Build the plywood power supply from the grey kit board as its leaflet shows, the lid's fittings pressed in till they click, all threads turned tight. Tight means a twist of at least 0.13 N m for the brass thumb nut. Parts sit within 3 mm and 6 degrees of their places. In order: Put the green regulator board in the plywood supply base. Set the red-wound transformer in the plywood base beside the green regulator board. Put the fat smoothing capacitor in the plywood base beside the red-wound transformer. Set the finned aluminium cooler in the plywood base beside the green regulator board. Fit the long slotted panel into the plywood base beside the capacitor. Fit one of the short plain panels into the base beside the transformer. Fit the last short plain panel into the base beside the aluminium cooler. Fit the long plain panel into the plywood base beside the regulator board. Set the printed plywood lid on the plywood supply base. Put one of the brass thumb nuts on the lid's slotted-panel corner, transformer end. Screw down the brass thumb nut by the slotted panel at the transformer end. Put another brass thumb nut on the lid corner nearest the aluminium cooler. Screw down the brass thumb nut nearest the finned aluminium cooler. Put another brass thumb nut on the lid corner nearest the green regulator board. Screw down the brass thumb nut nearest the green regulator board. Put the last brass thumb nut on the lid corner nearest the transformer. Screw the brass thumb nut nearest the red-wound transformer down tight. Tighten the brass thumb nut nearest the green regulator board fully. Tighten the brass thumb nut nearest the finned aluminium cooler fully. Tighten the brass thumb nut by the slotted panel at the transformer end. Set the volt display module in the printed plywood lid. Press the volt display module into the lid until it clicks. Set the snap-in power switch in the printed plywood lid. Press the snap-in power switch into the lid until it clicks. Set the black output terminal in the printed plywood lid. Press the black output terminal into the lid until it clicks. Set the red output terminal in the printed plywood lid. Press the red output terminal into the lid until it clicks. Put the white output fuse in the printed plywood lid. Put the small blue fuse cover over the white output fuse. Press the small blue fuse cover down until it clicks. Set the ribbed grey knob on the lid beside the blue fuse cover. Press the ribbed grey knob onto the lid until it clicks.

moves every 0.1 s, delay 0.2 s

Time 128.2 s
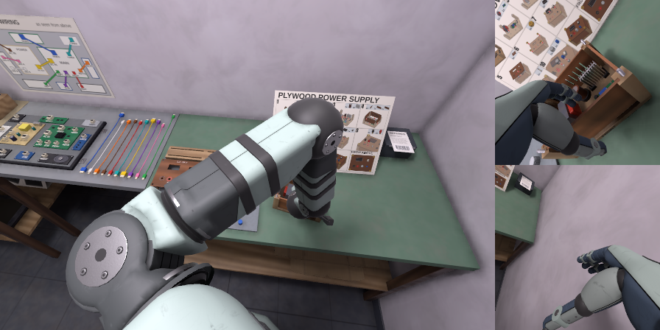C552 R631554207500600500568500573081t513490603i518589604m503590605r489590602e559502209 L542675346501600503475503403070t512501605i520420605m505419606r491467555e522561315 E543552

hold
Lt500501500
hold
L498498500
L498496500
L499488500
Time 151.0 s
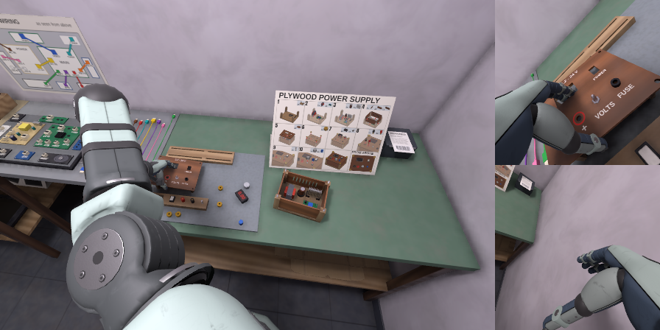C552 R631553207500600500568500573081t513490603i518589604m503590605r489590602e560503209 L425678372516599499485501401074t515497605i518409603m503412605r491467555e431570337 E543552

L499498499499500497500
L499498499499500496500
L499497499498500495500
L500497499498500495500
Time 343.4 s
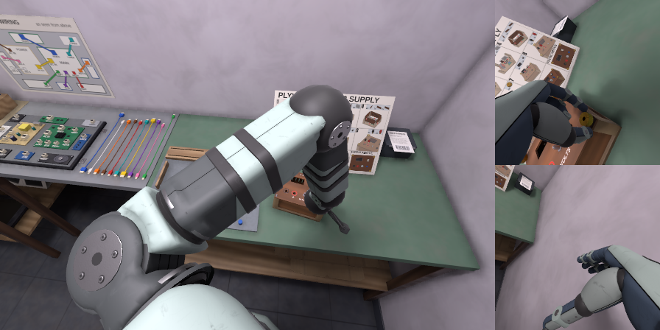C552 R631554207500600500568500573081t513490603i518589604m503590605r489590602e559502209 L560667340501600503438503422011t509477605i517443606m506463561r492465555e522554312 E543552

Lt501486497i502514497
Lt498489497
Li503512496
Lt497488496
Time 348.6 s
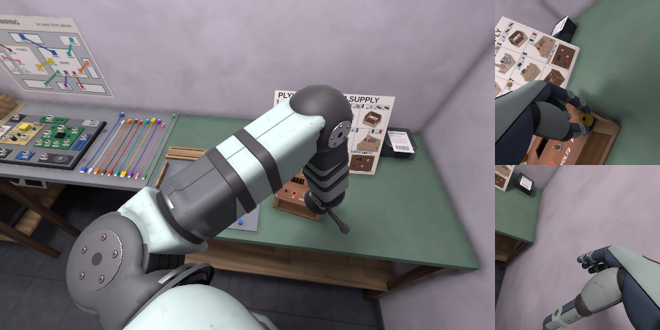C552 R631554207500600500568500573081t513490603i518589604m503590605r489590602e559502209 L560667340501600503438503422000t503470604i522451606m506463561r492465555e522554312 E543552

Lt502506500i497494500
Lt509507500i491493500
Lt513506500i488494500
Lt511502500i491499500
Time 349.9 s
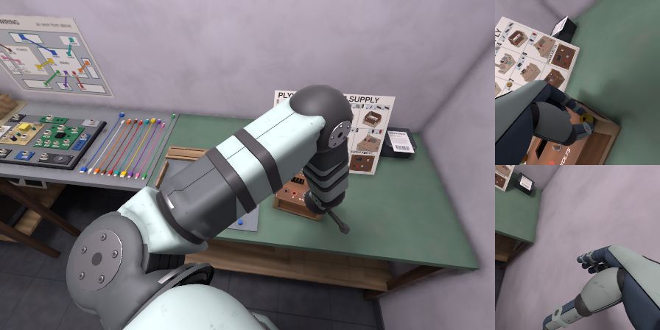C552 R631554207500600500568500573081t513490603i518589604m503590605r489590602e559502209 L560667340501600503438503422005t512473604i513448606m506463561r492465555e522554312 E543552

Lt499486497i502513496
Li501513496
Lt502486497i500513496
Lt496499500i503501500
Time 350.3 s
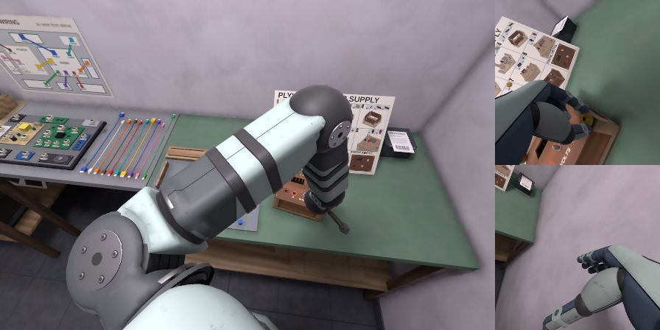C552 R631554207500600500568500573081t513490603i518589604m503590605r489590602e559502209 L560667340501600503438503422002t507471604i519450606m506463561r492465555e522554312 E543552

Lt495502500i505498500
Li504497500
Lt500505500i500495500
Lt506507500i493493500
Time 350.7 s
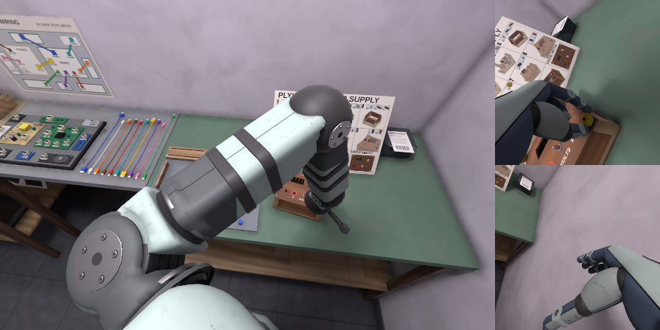C552 R631554207500600500568500573081t513490603i518589604m503590605r489590602e559502209 L560667340501600503438503422000t502470604i524451606m506463561r492465555e522554312 E543552

Lt512507500i488494500
Lt512505500i489496500
Lt508498499i493502499
Lt504491498i499509498
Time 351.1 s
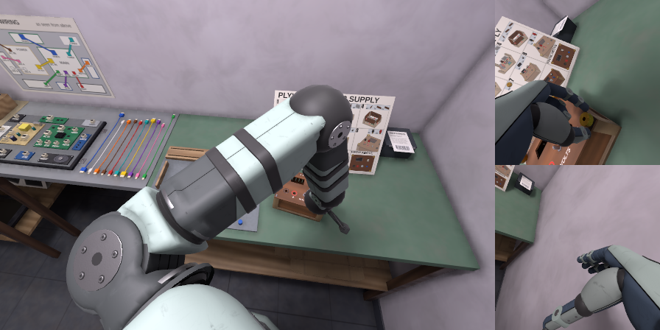C552 R631554207500600500568500573081t513490603i518589604m503590605r489590602e559502209 L560667340501600503438503422010t506476604i519444606m506463561r492465555e522554312 E543552

Lt501486497i501514497
Lt498488497i502513497
hold
Lt498489497i502512497
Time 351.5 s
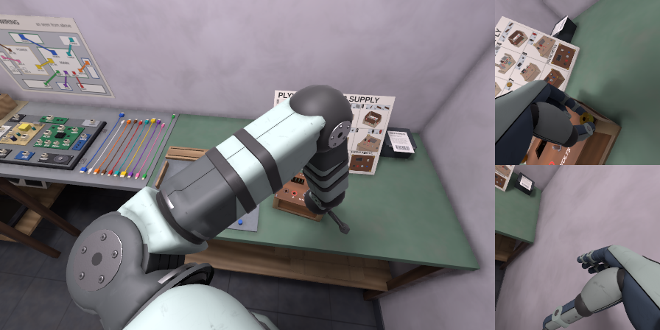C552 R631554207500600500568500573081t513490603i518589604m503590605r489590602e559502209 L560667340501600503438503422006t514473604i513447605m506463561r492465555e522554312 E543552

Li503512496
L498500500t498488497
Lt498487497i504513496
Lt498486497
Li502513497
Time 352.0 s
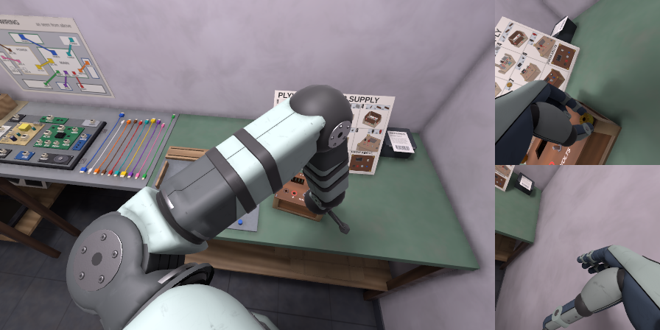C552 R631554207500600500568500573081t513490603i518589604m503590605r489590602e559502209 L560667340501600503438503422004t511473604i515448606m506463561r492465555e522554312 E543552

Lt501486498i500513497
Lt496498500i503502500
Lt495501500i504499500
Lt495502500i505497500
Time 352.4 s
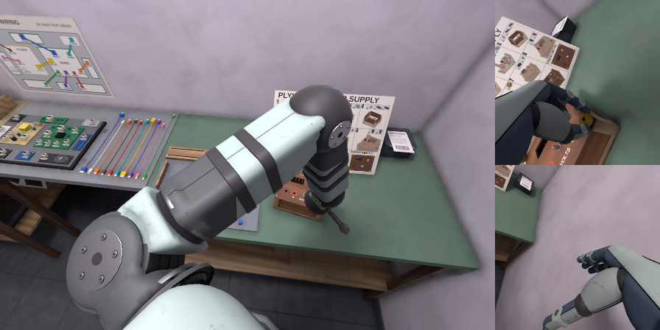C552 R631554207500600500568500573081t513490603i518589604m503590605r489590602e559502209 L560667340501600503438503422000t505470604i521451606m506463561r492465555e522554312 E543552

Lt498503500i502496500
Lt504506500i496494500
Lt511507500i490493500
Lt513506500i488495500
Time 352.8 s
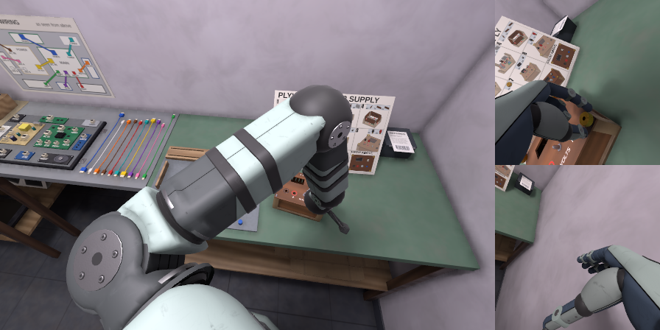C552 R631554207500600500568500573081t513490603i518589604m503590605r489590602e559502209 L560667340501600503438503422003t500472604i526449606m506463561r492465555e522554312 E543552

Lt509501499i491500499
Lt505494499i496507499
Lt502488497i500513497
Lt501486497i502514497
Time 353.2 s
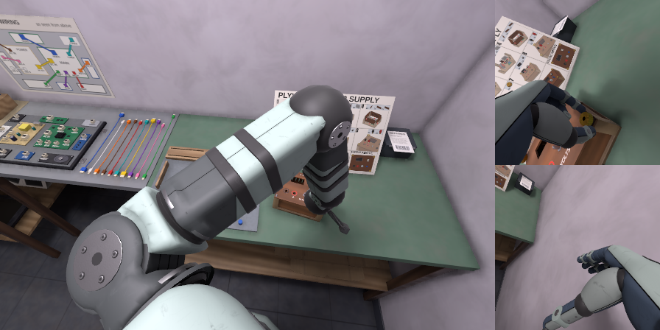C552 R631554207500600500568500573081t513490603i518589604m503590605r489590602e559502209 L560667340501600503438503422012t512478604i514443606m506463561r492465555e522554312 E543552

Lt498489497
hold
Lt497489497i503512496
Lt497488497
Lt497487497i504513496
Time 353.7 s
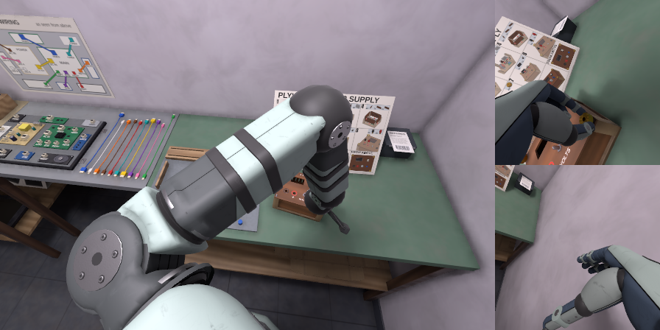C552 R631554207500600500568500573081t513490603i518589604m503590605r489590602e559502209 L560667340501600503438503422005t513473604i513447606m506463561r492465555e522554312 E543552

Li503513496
Lt499486497i503513496
Li501513496
Lt501487497i499513496
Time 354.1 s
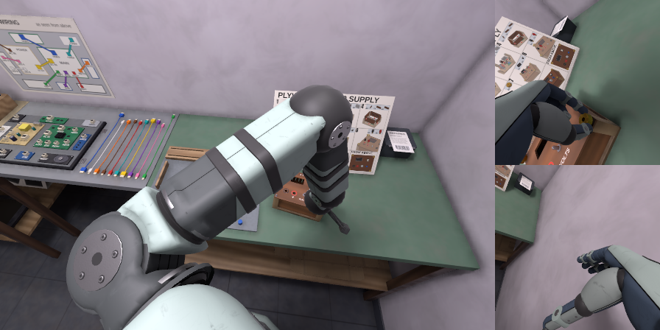C552 R630554207500600500568500573081t513490603i518589604m503590605r489590602e559502209 L560667340501600503438503422003t508472604i518449606m506463561r492465555e522554312 E543552

Lt495500500i503500500
Lt494502500i504497500
Lt496504500i503496500
Lt501506500i498494500
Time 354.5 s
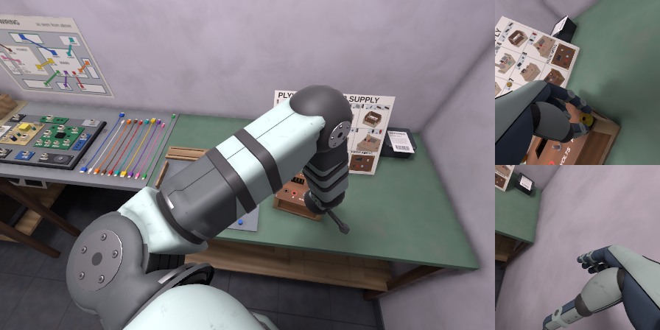C552 R631554207500600500568500573081t513490603i518589604m503590605r489590602e559502209 L560667340501600503438503422000t504469604i523452606m506463561r492465555e522554312 E543552

Lt508507500i492493500
Lt512506500i488494500
Lt511503500i490498500
Lt507497499i495504499
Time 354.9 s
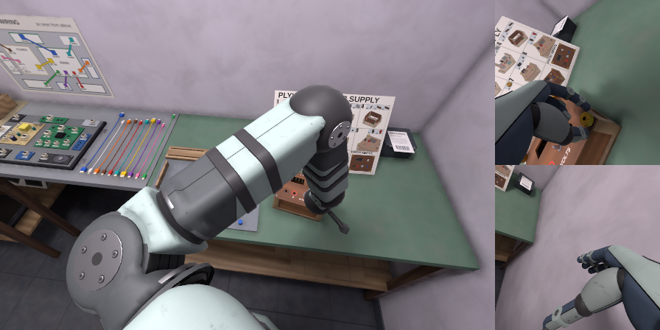C552 R631554207500600500568500573081t513490603i518589604m503590605r489590602e559502209 L560667340501600503438503422008t503475604i522446606m506463561r492465555e522554312 E543552

Lt503490498i499511498
Lt501486497i501514497
Lt498489498i502512498
Li502512497
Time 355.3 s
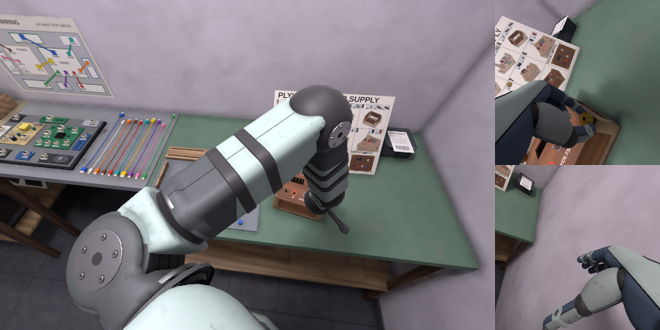C552 R631554207500600500568500573081t513490603i518589604m503590605r489590602e559502209 L560667340501600503438503422007t513474604i513447605m506463561r492465555e522554312 E543552

Lt498489497i503512497
Lt498489497i503512496
Lt498488497i504512496
Lt498487497i503513496
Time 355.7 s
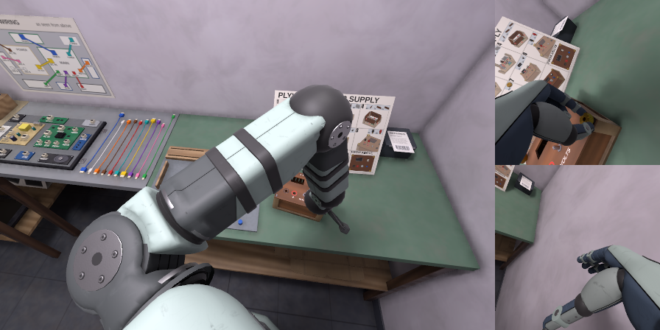C552 R631554207500600500568500573081t513490603i518589604m503590605r489590602e559502209 L560667340501600503438503422004t512473604i514448606m506463561r492465555e522554312 E543552

Lt499486497
hold
Li499512496
Lt497499500i504501500
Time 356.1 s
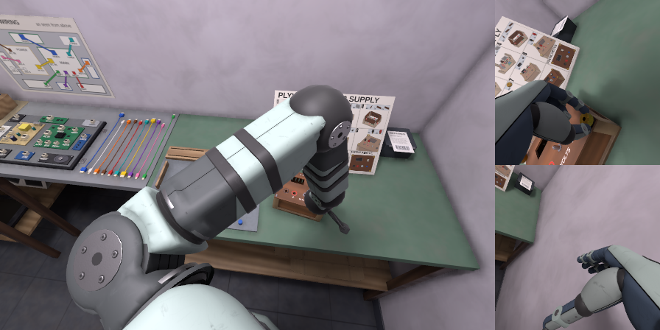C552 R631554207500600500568500573081t513490603i518589604m503590605r489590602e559502209 L560667340501600503438503422002t506471604i519450606m506463561r492465555e522554312 E543552

Lt495501500i506499500
Lt495502500i505498500
Lt499504500i501496500
Lt505507500i494494500
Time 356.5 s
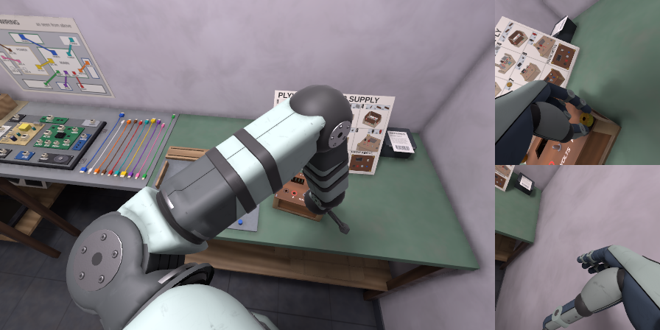C552 R631554207500600500568500573081t513490603i518589604m503590605r489590602e559502209 L560667340501600503438503422000t502470604i523451606m506463561r492465555e522554312 E543552

Lt511507500i489493500
Lt512505500i488495500
Lt509500500i492501500
Lt505493499i498508499
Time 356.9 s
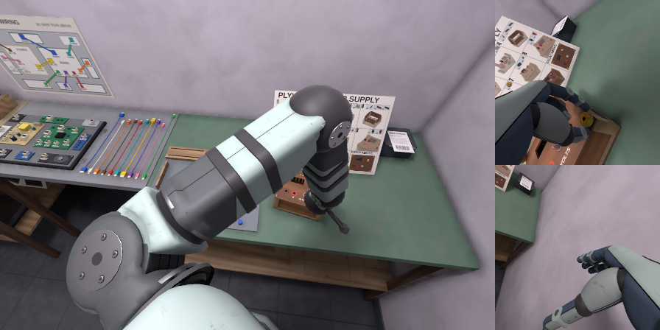C552 R631554207500600500568500573081t513490603i518589604m503590605r489590602e559502209 L560667340501600503438503422009t505475604i520445606m506463561r492465555e522554312 E543552

Lt502487497i501514497
Lt498487497i502514497
hold
hold
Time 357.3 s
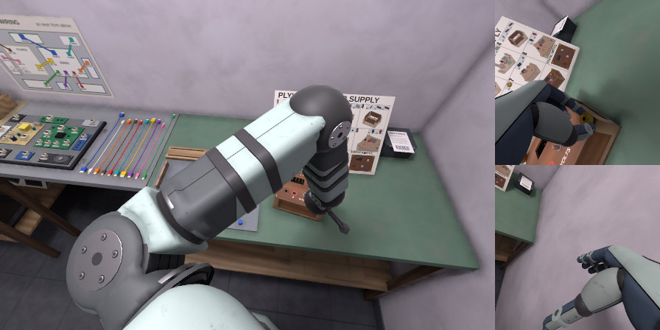C552 R631554207500600500568500573081t513490603i518589604m503590605r489590602e559502209 L560667340501600503438503422005t514473604i513448606m506463561r492465555e522554312 E543552

Lt498489497i503512496
Lt498488497i504512496
Lt498487497
Lt498487497i503513496
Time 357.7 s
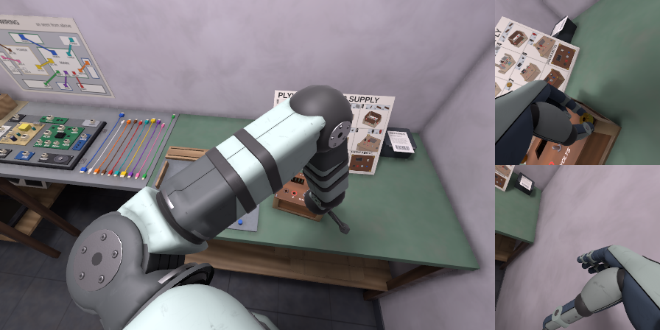C552 R631554207500600500568500573081t513490603i518589604m503590605r489590602e559502209 L560667340501600503438503422004t512472604i513448606m506463561r492465555e522554312 E543552

Lt500486497i502513496
Lt501486497
Lt496498500i503502500
Lt495500500i503500500
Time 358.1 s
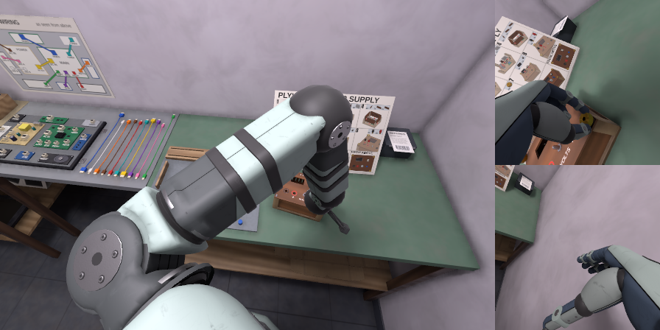C552 R631554207500600500568500573081t513490603i518589604m503590605r489590602e559502209 L560667340501600503438503422002t506471604i520450606m506463561r492465555e522554312 E543552

Lt495502500i505498500
Lt497503500i502497500
Lt503506500i497494500
Lt509507500i491493500
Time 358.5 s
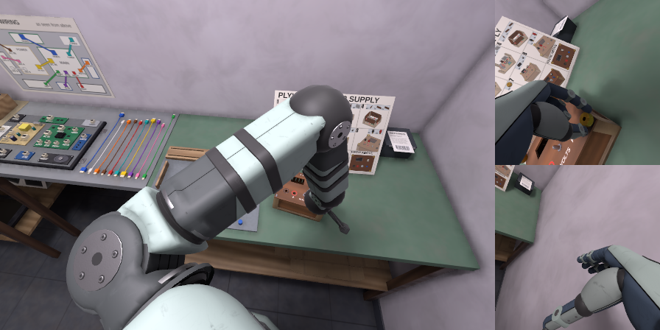C552 R631554207500600500568500573081t513490603i518589604m503590605r489590602e559502209 L560667340501600503438503422001t501470604i524451606m506463561r492465555e522554312 E543552

Lt513506500i488494500
Lt511502500i491498500
Lt506496499i495505499
Lt503489498i500512498
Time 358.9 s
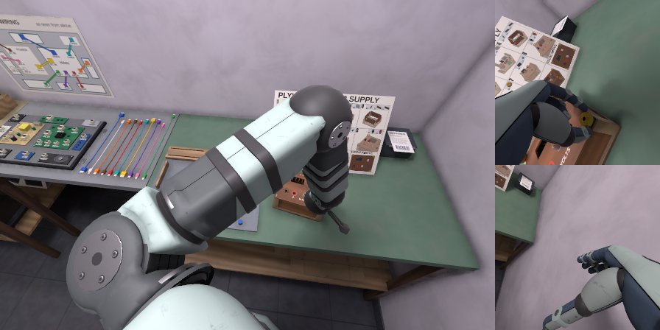C552 R631554207500600500568500573081t513490603i518589604m503590605r489590602e559502209 L560667340501600503438503422011t508476605i518444606m506463561r492465555e522554312 E543552

Lt501486497i502515497
Lt498489497
hold
Lt497489497i502512496
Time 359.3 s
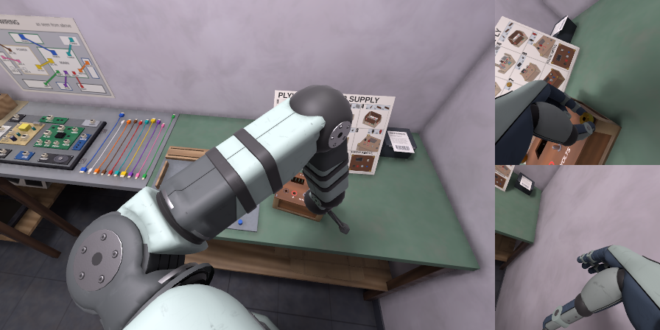C552 R631554207500600500568500573081t513490603i518589604m503590605r489590602e559502209 L560667340501600503438503422005t514473604i513448606m506463561r492465555e522554312 E543552

Lt498488497i503512496
Lt498488497
Lt498487497i503513496
Lt499486497i502513496
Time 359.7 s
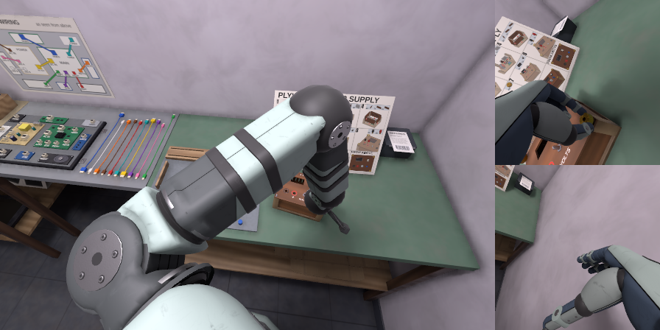C552 R631554207500600500568500573081t513490603i518589604m503590605r489590602e559502209 L560667340501600503438503422004t511473604i515448606m506463561r492465555e522554312 E543552

Li502513496
Lt502486497i500513496
Lt496499500i503501500
Lt494502500i504498500
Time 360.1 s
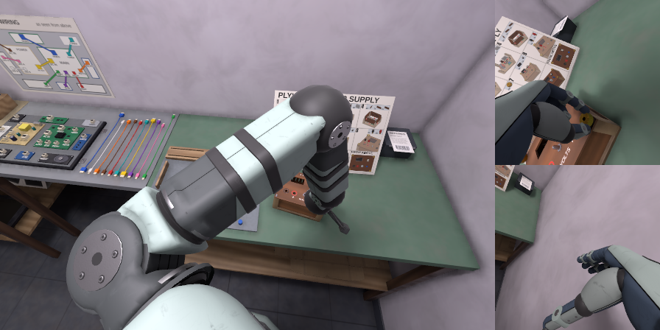C552 R631554207500600500568500573081t513490603i518589604m503590605r489590602e559502209 L560667340501600503438503422001t506470604i520450606m506463561r492465555e522554312 E543552

Lt496503500i504497500
L499500500t500505500i500495500
Lt507507500i494493500
Lt512507500i488494500
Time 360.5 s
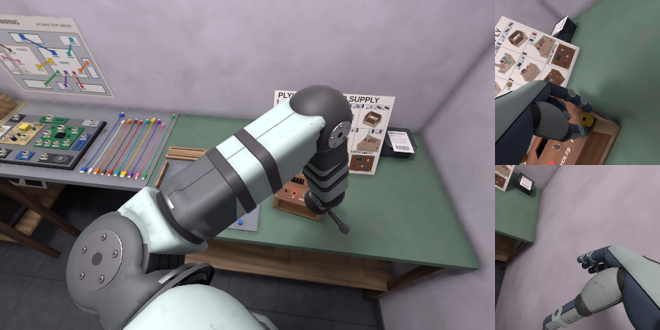C552 R631554207500600500568500573081t513490603i518589604m503590605r489590602e559502209 L560667340501600503438503422002t500471604i525450606m506463561r492465555e522554312 E543552

Lt512505500i489496500
Lt508498499i493502499
Lt503491498i498509498
Lt501486497i501514497
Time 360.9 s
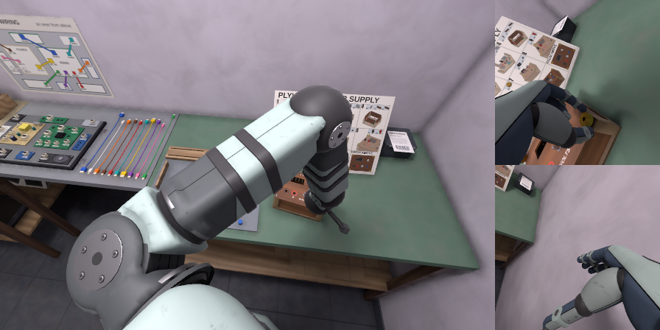C552 R631554207500600500568500573081t513490603i518589604m503590605r489590602e559502209 L560667340501600503438503422012t510478604i515443606m506463561r492465555e522554312 E543552

Lt498488497i502513497
hold
Lt498489497
Lt499488497i503512496
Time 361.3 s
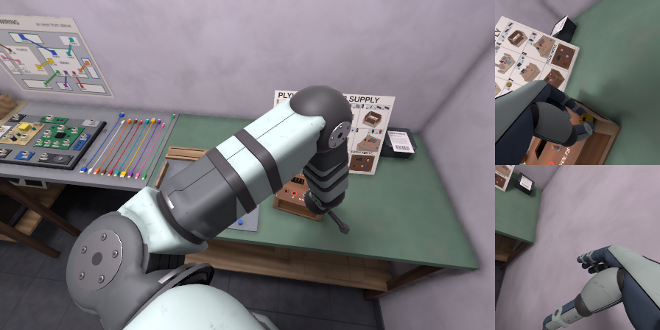C552 R631554207500600500568500573081t513490603i518589604m503590605r489590602e559502209 L560667340501600503438503422005t512473604i513448606m506463561r492465555e522554312 E543552

Lt498487497i504512496
hold
Lt499486497i503513496
Lt500486497
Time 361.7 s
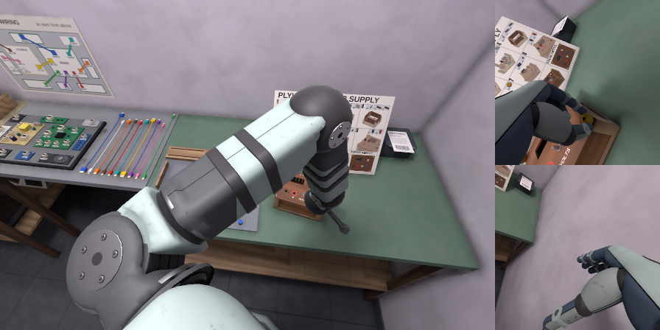C552 R631554207500600500568500573081t513490603i518589604m503590605r489590602e559502209 L560667340501600503438503422004t509472604i516449606m506463561r492465555e522554312 E543552

Li500513497
Lt496498500i502502500
Lt495501500i504499500
Lt495502500i505497500
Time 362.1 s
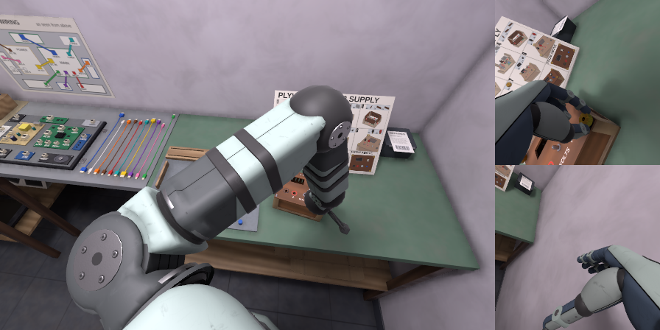C552 R631554207500600500568500573081t513490603i518589604m503590605r489590602e559502209 L560667340501600503438503422000t505470604i521452606m506463561r492465555e522554312 E543552

Lt498503500i502496500
Lt504505500i496494500
Lt510506500i490493500
Lt513505500i488495500
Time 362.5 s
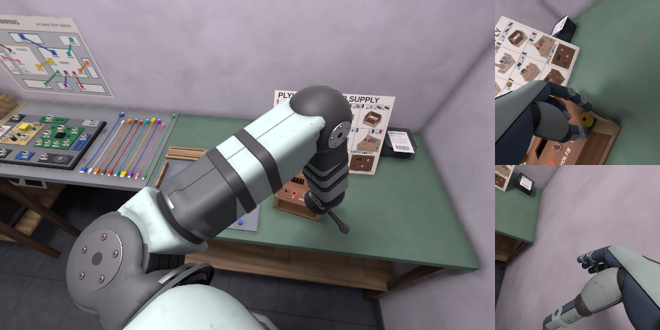C552 R631554207500600500568500573081t513490603i518589604m503590605r489590602e559502209 L560667340501600503438503422004t500472604i525449606m506463561r492465555e522554312 E543552

Lt510501500i492499500
Lt505495499i496507499
Lt502488497i500513497
Lt501486497i502514497
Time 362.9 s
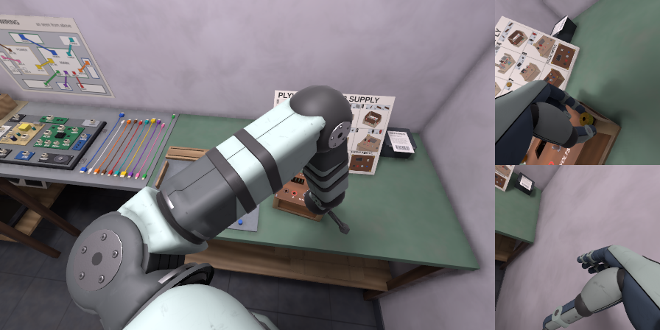C552 R631554207500600500568500573081t513490603i518589604m503590605r489590602e559502209 L560667340501600503438503422011t513477605i513443606m506463561r492465555e522554312 E543552

Lt498489497i502512497
Lt497489497
Lt497489497i503512497
Lt497488496i503512496
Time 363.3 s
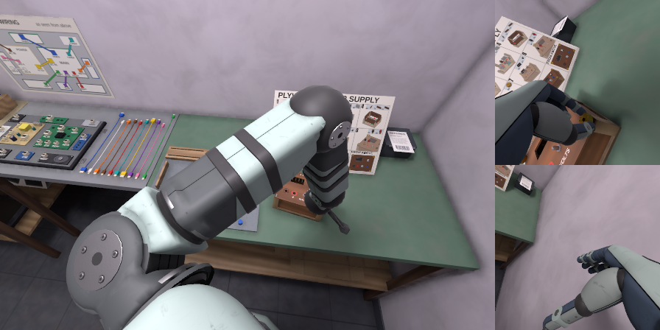C552 R631554207500600500568500573081t513490603i518589604m503590605r489590602e559502209 L560667340501600503438503422005t513473604i513448606m506463561r492465555e522554312 E543552

Lt497487497i503513496
Lt498486497i502513496
Li502513496
Lt500486497
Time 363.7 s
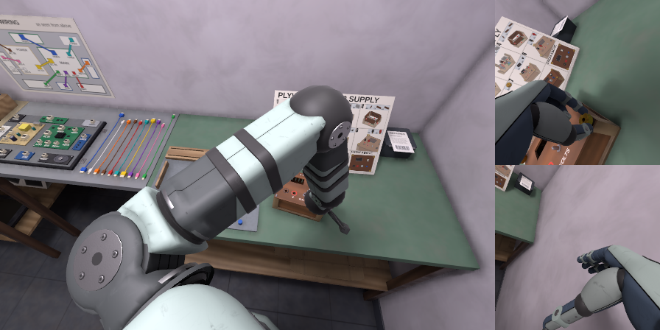C552 R630554207500600500568500573081t513490603i518589604m503590605r489590602e559502209 L560667340501600503438503422004t509472604i517449606m506463561r492465555e522554312 E543552

Lt501486497
Lt495499500i504500500
Lt493501500i505498500
Lt495503500i504497500
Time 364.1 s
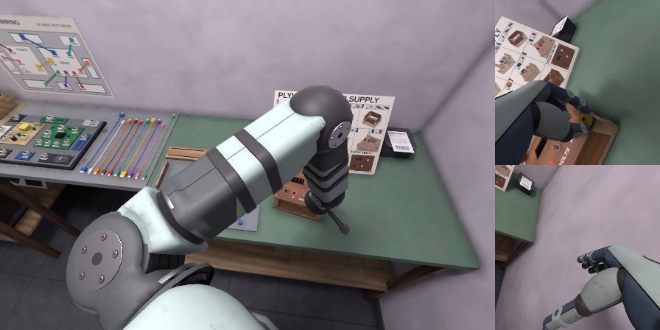C552 R631554207500600500568500573081t513490603i518589604m503590605r489590602e559502209 L560667340501600503438503422000t505470605i521452606m506463561r492465555e522554312 E543552

Lt501505499i499495500
Lt508507499i492493500
Lt513506500i488494500
Lt512503500i490497500
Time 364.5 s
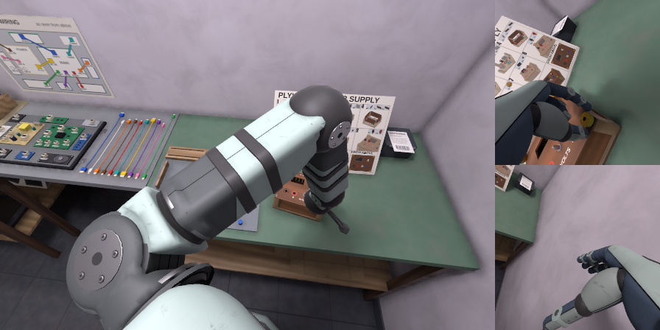C552 R631554207500600500568500573081t513490603i518589604m503590605r489590602e559502209 L560667340501600503438503422005t501473604i524448606m506463561r492465555e522554312 E543552

Lt507497499i494504499
Lt503490498i499511498
Lt501486497i501514497
Lt498489497i502513497
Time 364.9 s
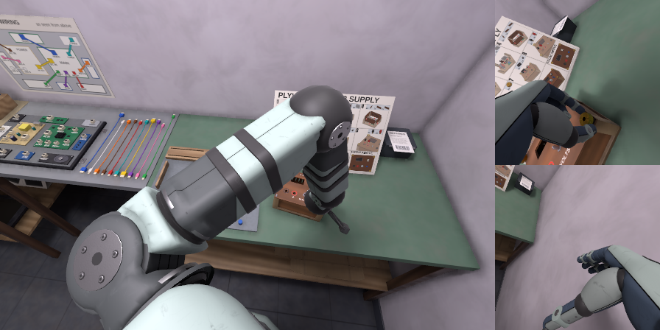C552 R631554207500600500568500573081t513490603i518589604m503590605r489590602e559502209 L560667340501600503438503422009t514475604i513445606m506463561r492465555e522554312 E543552

hold
Lt497489497i503512497
hold
Lt498488497i504512496
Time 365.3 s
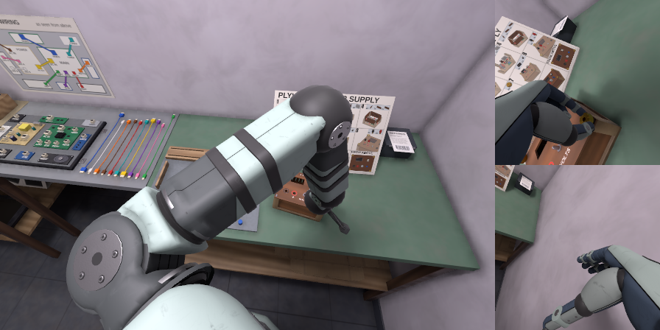C552 R631554207500600500568500573081t513490603i518589604m503590605r489590602e559502209 L560667340501600503438503422005t513473604i513448606m506463561r492465555e522554312 E543552

Lt498487497i503512496
Lt499486497i503513496
hold
Lt502487498i500512497
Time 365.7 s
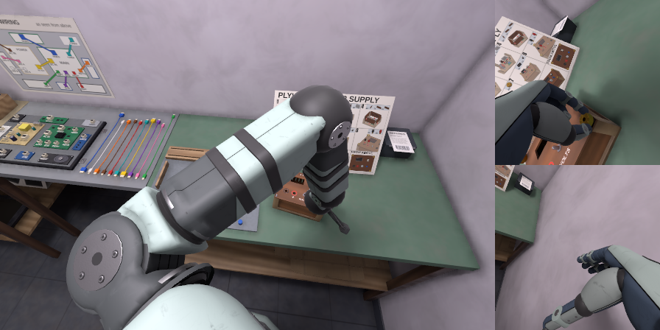C552 R631554207500600500568500573081t513490603i518589604m503590605r489590602e559502209 L560667340501600503438503422003t507472604i518450606m506463561r492465555e522554312 E543552

Lt497499500i502501500
Lt495502500i504498500
Lt495503500i504497500
Lt499504500i501495500
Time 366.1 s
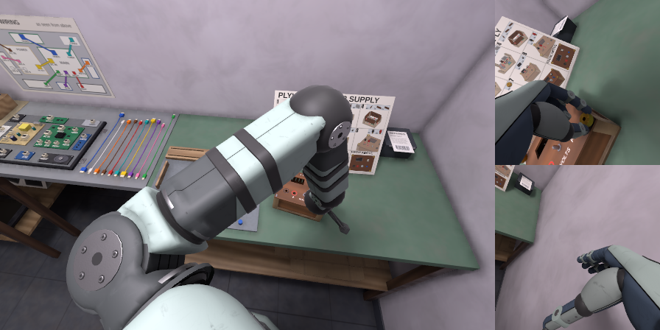C552 R631554207500600500568500573081t513490603i518589604m503590605r489590602e559502209 L560667340501600503438503422000t503470604i523452606m506463561r492465555e522554312 E543552

Lt506506500i495493500
Lt511507500i489493500
Lt512505500i488495500
Lt508500500i492501500
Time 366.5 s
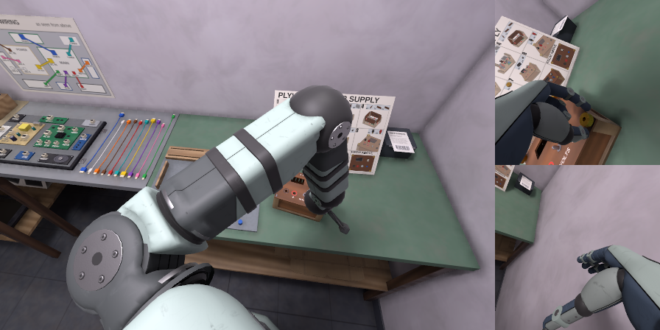C552 R631554207500600500568500573081t513490603i518589604m503590605r489590602e559502209 L560667340501600503438503422007t503474604i522446606m506463561r492465555e522554312 E543552

Lt505493499i498508499
Lt502487497i501514497
Lt499487497i502514497
Lt498489497
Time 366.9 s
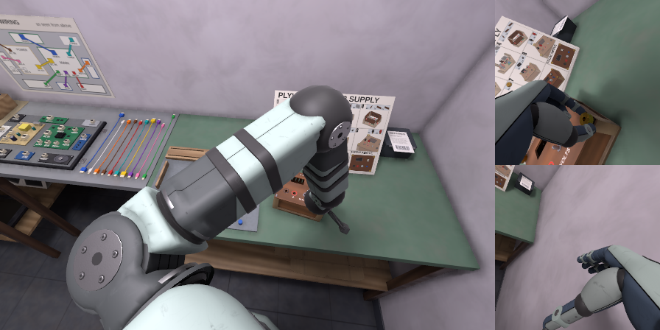C552 R631554207500600500568500573081t513490603i518589604m503590605r489590602e559502209 L560667340501600503438503422007t513474604i513447606m506463561r492465555e522554312 E543552

Lt498489497i502511497
Lt498489497i503512496
Lt498488497
Lt498487497i504512496
Lt499486497i503512496
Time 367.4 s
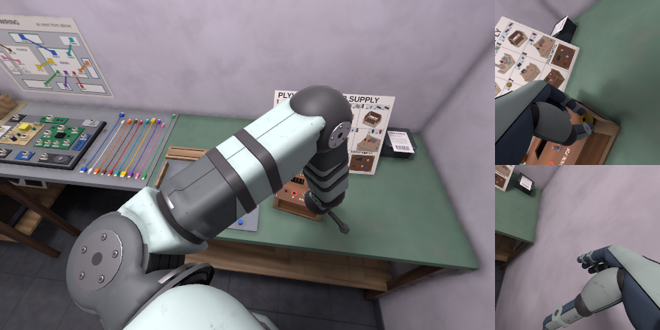C552 R631554207500600500568500573081t513490603i518589604m503590605r489590602e559502209 L560667340501600503438503422004t511473604i514448606m506463561r492465555e522554312 E543552

Li502513496
Lt501486497
Lt496498500i502502500
Lt496500500i504499500
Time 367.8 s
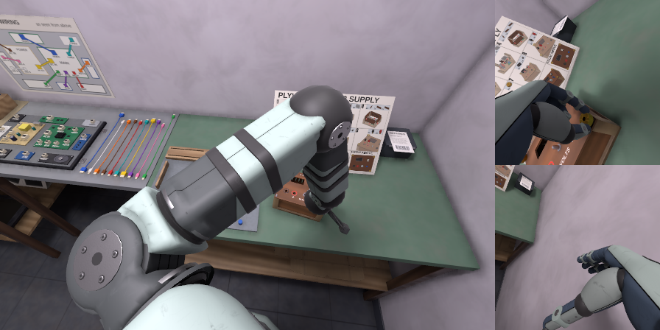C552 R631554207500600500568500573081t513490603i518589604m503590605r489590602e559502209 L560667340501600503438503422001t506471604i520450606m506463561r492465555e522554312 E543552

Lt495502500i505498500
Lt498503500i503497500
Lt502506500i497494500
Lt509507500i491493500
